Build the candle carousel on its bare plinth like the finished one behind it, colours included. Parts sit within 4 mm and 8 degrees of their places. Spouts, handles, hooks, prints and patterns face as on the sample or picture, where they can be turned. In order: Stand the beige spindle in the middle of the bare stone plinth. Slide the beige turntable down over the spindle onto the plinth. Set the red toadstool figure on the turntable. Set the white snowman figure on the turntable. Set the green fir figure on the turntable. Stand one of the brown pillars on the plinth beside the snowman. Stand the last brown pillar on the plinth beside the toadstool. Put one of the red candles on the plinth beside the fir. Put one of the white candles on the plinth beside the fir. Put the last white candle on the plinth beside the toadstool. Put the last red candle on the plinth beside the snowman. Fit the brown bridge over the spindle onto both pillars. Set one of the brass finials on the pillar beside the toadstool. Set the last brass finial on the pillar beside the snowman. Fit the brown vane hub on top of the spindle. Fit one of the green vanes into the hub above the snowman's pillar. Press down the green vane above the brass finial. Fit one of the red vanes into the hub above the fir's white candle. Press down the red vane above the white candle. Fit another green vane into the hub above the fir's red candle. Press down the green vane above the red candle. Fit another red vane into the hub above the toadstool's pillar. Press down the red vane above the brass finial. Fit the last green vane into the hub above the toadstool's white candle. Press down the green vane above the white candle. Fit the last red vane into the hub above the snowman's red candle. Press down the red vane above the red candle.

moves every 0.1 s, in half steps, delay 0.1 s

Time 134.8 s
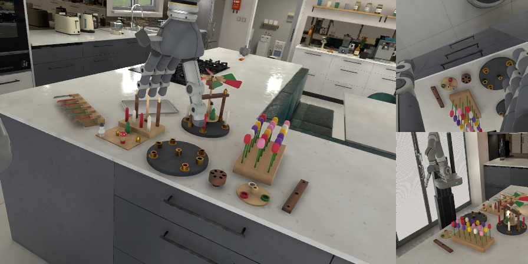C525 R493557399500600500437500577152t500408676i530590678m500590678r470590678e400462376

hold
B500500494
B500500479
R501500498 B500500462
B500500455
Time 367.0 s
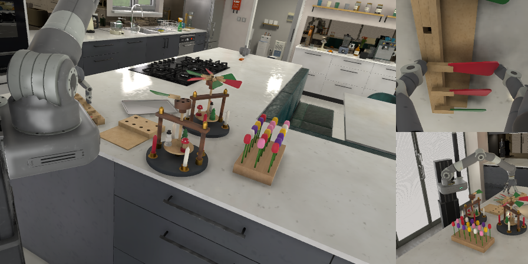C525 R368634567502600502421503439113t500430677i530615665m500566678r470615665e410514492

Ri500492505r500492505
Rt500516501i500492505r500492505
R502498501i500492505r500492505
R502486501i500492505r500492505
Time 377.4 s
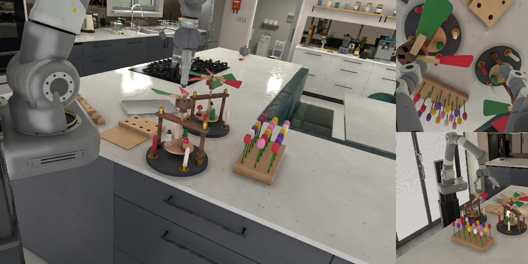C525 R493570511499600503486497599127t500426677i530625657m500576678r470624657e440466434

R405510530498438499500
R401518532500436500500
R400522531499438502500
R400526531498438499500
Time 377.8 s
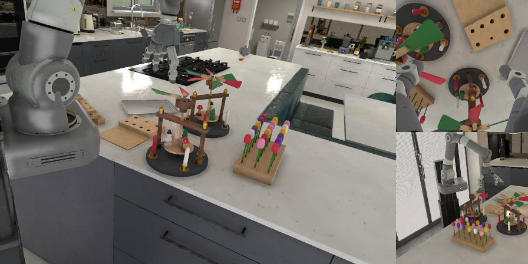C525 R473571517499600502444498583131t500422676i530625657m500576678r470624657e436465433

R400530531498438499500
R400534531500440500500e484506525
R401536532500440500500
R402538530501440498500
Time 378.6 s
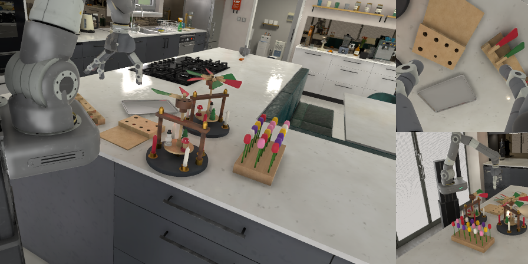C525 R429587531501600500400501503131t500422676i530625657m500576678r470624657e430469445

R408550529503450499500
R409552528502452501500
R412556527502454501500
R416562525503458499500
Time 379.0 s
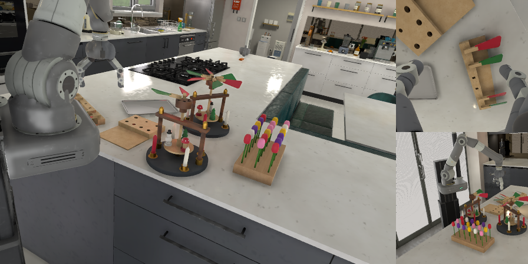C525 R409598538502600500407502464131t500422676i530625657m500576678r470624657e428475457

R421566523503464499500
R432572521502476501500
R447572516502486501500
R469558511
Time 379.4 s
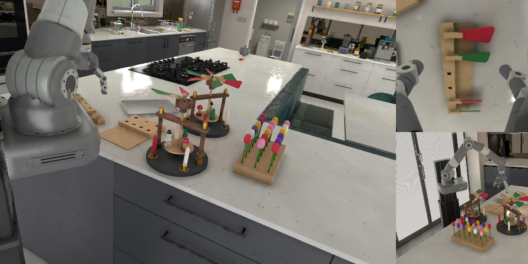C525 R391613543502600501420502440131t500422676i530625657m500576678r470624657e423485470

R488540504
R498518499
hold
hold
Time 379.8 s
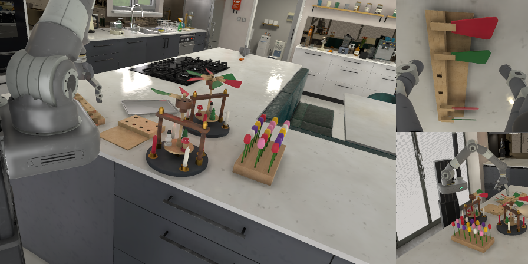C525 R386622544502600502421503438131t500422676i530625657m500576678r470624657e421490476

hold
hold
hold
R502516501
R502532501
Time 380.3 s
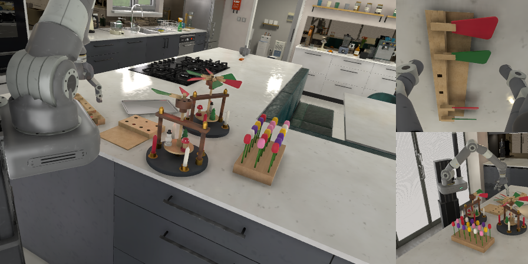C525 R387622544502600502421503439131t500422676i530625657m500576678r470624657e421490476

R502542501501500498500
R503544499
R501536498
R501526498
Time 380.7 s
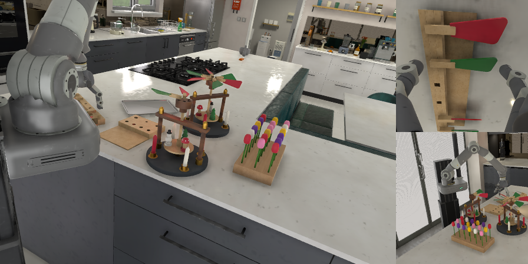C525 R387632544503600502421503439131t500422676i530625657m500576678r470624657e420494480

R502512501
hold
hold
Rt500511500m500492500
Rt500514500m500488500
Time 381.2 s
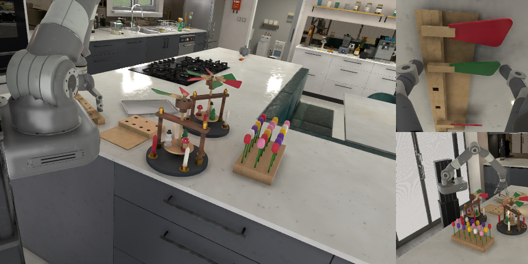C525 R387634545503600502421504439131t500422676i530625657m500576678r470624657e420496481

Rt500512500m500488500
Rt500498501i500499501m500499501
Rt500502502i500496503m500490502r500496504
Rt500510502i500493506m500479502r500493506
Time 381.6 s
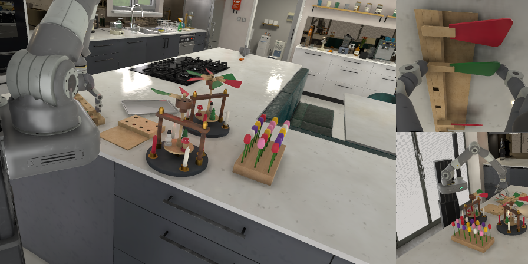C525 R387634545503600503421504439116t500430676i530625657m500569678r470624657e420496481

Rt500514501i500493506m500475501r500493506
Rt500516501i500492506m500474500r500492506
Rt500516500i500492506r500492506
Ri500492506m500474499r500492506
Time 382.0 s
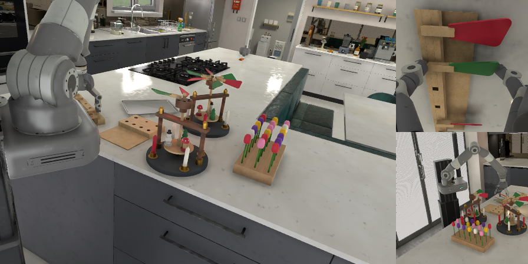C525 R387634544503600503421504439113t500431677i530617664m500567679r470617664e420496481

Ri500492505r500492505
Ri500492505m500473500r500492505
R500500500
R500492500i500493504r500493504
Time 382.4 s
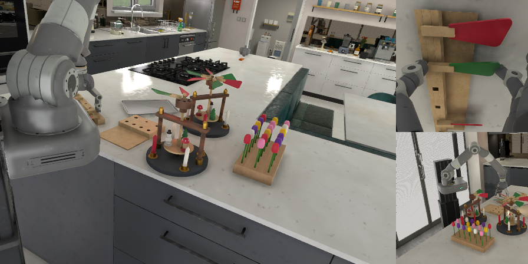C525 R387634544503600503421504439113t500431676i530607671m500567678r470607671e420496481

R500480500e496488491
R500462500e497478482
R500442500i500497501r500497501
R508430495500508500500
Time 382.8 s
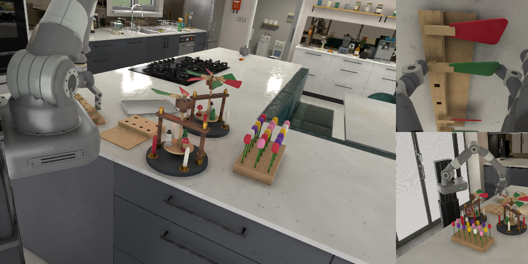C525 R387630545503600503421504439113t500431676i530600674m500567678r470600674e419493479

R525424490500520500500i500497501r500498501
R542422482500534500500i500496501r500496501
R558424475499550502500
R570428471501558503500
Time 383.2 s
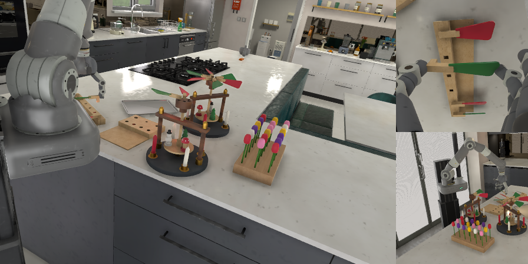C525 R394611542503600503410504456113t500431676i530595676m500567679r470596676e423480466

R576434470502562501500
R576438470500562500500
R576444470500562500500
R578448471500562500500
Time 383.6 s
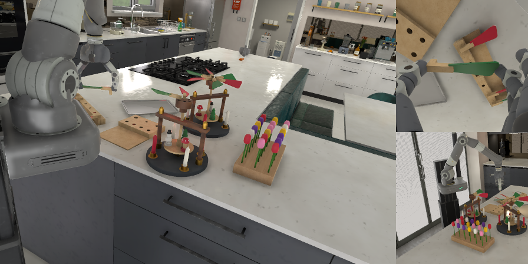C525 R408598536503600503400503496113t500430676i530594676m500566679r470594676e425473455

R576450470500562500500
R576452470498562499500
R579454469498562499500
R579456469501562498500
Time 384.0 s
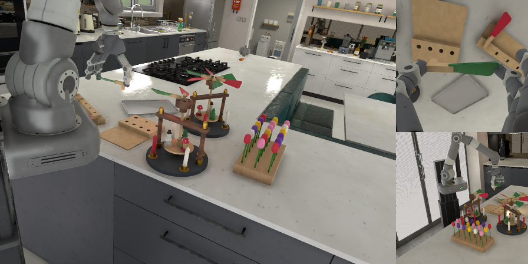C525 R425587529504600502410502543113t500430676i530594676m500566679r470594676e426467443

R579458469501562498500
R577460468498562499500
R579462469498562499500
R581464469499562497500
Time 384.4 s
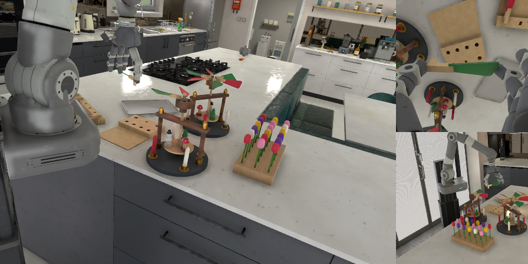C525 R443577522505600501440502580113t500430676i530594676m500566679r470594676e427464434

R580466468499562497500t500517501m500475500
R581468469501562498500
R583468470501562498500
R582472467498562499500
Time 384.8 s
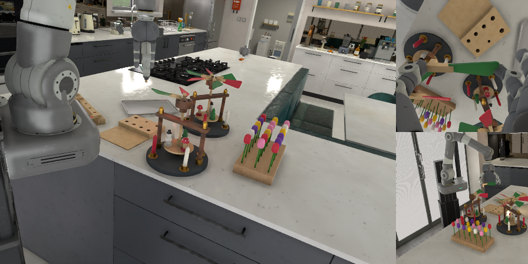C525 R461569515505600499485502599113t500430676i530594676m500566679r470594676e428463430

R582474467498562499500
R585476466499562497500
R588480466499562497500
R589484464498560499500
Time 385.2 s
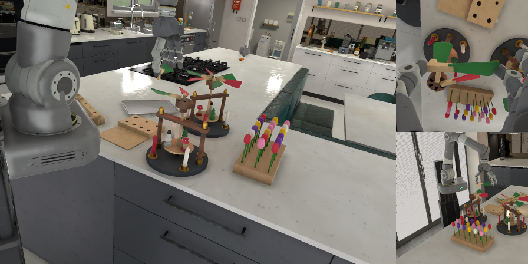C525 R480563508505600496534502594113t500430676i530594676m500566679r470594676e431463429

R594490465498560499500
R594500465498558499500
R591512465498552499500e528514530
R580528470499540497500
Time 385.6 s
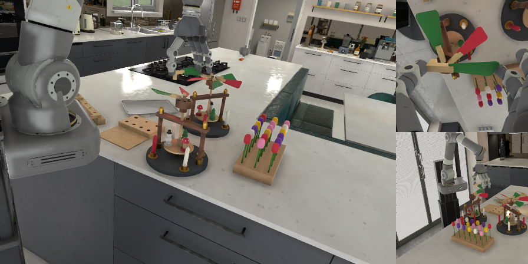C525 R503562499502600493576503565113t500430676i530594676m500566679r470594676e438466434

R559546478499522497500
R538550484499508497500
R520544491
R505528496
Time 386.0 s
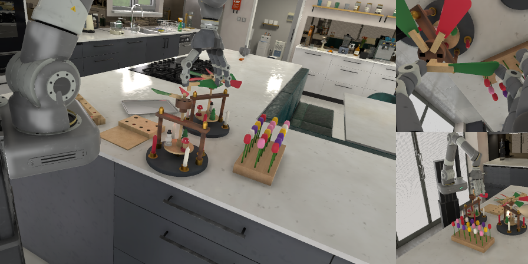C525 R514570495502600492585503552113t500430676i530594676m500566679r470594676e443468438

R500510500500500500500
hold
R500500500
hold
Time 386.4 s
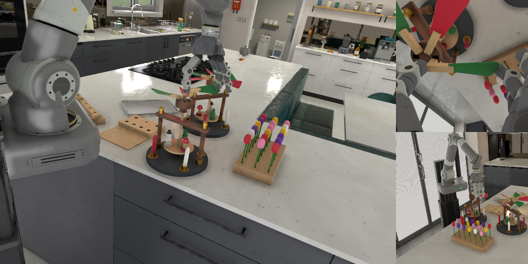C525 R515574494502600492585503552113t500430676i530594676m500566679r470594676e444469440

R497502501
R497508501
R497512501
R500514500
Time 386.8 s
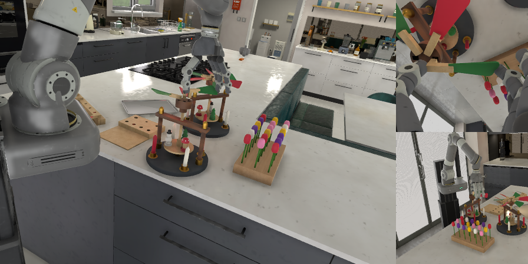C525 R515575494502600492585503552113t500430676i530594676m500566679r470594676e444469440

R501512498499498502500
R504510498500500507500
R506510499502500508500
R506514499503500507500
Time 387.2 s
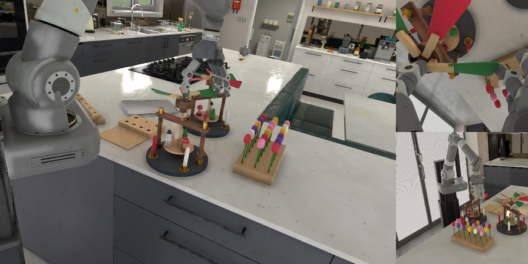C525 R515577494499600492585505552113t500430676i530594676m500566679r470594676e446470441

R501514498
R498512499
R500508500500500500500
hold
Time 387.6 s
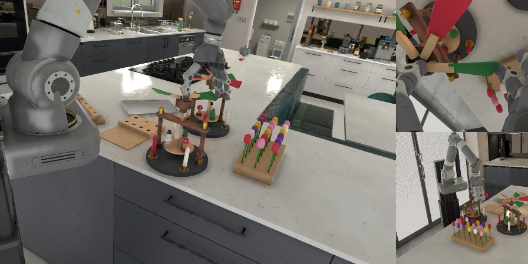C525 R515580494496600492585507553113t500430676i530594676m500566679r470594676e448471442

hold
R498502499
hold
Rt500509501m500488501
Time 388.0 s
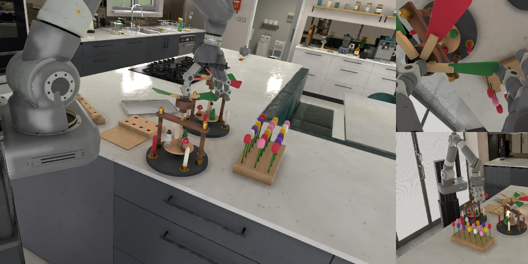C525 R515580494496600492585507553113t500430676i530594676m500566679r470594676e448471442

Rt500499500m500500501
R500500500t500498500m500501500
Rt500497500m500502500
Rt500496501m500503500
Rt500496501i500502499m500504500r500502499
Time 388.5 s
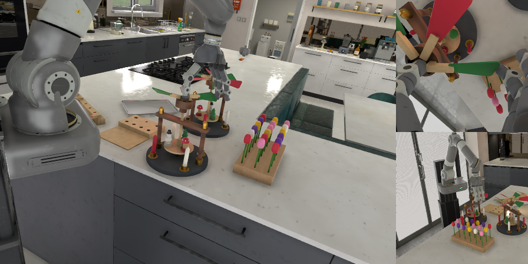C525 R515580494496600492585507553118t500428676i530594676m500569679r470594676e448471442

Rt500497500i500509496m500507500r500509496
Rt500498500i500519490r500516492
Rt500497499i500517490m500504499r500521487
Ri500516490m500502499r500519488
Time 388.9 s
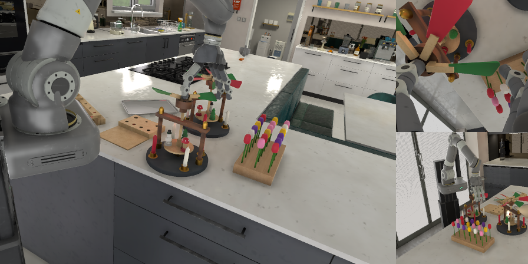C525 R515580494497600492585507553128t500424676i530607670m500576679r470606670e448471442

Rt500497499i500512491r500513491
Ri500510492r500508494
R502498501t500498500r500504497
R505492503i500504497r500502498
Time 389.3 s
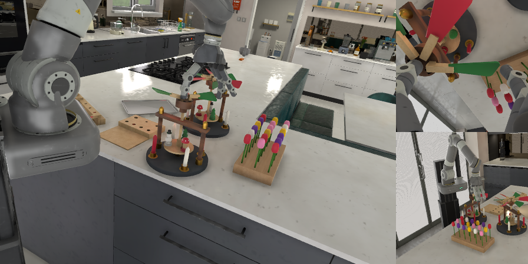C525 R515580494497600492585507553133t500421676i530622659m500577678r470623659e448471442

R508486503
R505482503504500498500
R507480504507500497500
R512478508508500495500
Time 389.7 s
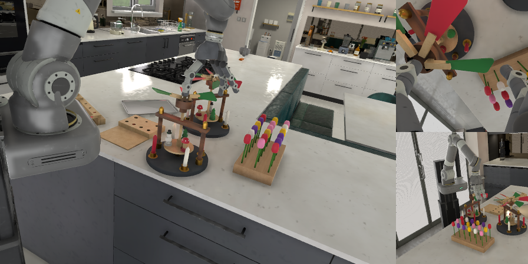C525 R517577495498600494585505553134t500420676i530625657m500577678r470624657e448471441

R517482511509500494500
R520486513510500492500
R520492510508500495500
R516498508504500498500
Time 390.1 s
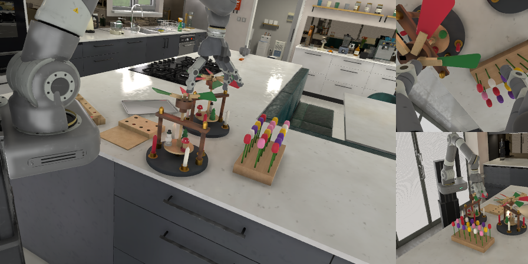C525 R521573498502600501585497553134t500420676i530625657m500577678r470624657e447470439

R512502508
hold
hold
hold
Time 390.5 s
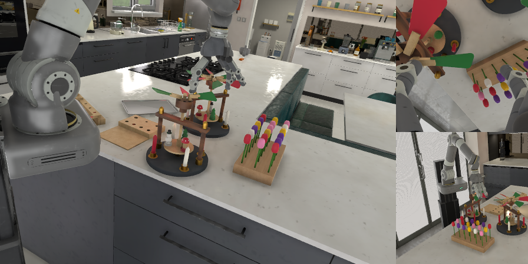C525 R523573499503600502585497553134t500420676i530625657m500577678r470624657e448470440

hold
R503506499
R504510498
R502512497
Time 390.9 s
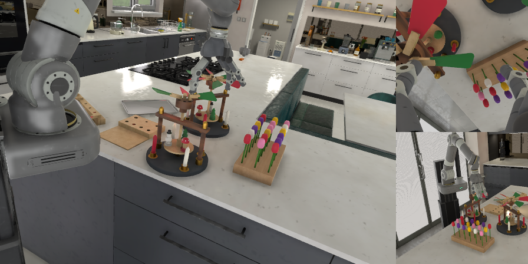C525 R523574499503600502585497553134t500420676i530625657m500577678r470624657e448471440

R501514498
R499518497
R499520497
R501518498t500501500
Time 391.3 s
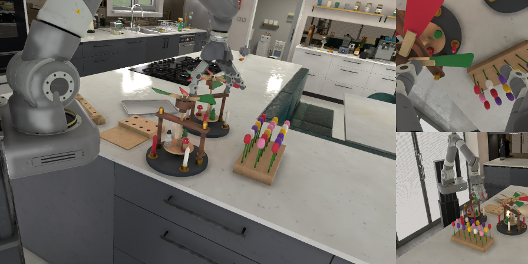C525 R523577498502600501585497553135t500419676i530625657m500577678r470624657e449471441

R501522498
R502526501t500503501
R502526501
Rt500506502
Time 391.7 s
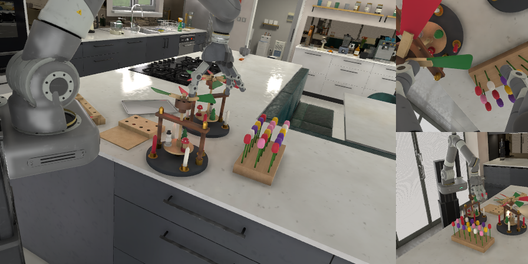C525 R523578498500600500585501553138t500416674i530625657m500577678r470624657e451472442

R500522500t500508503
Rt500509503
Rt500510504
Rt500510504
R498518499t500511504
R497514498t500512503
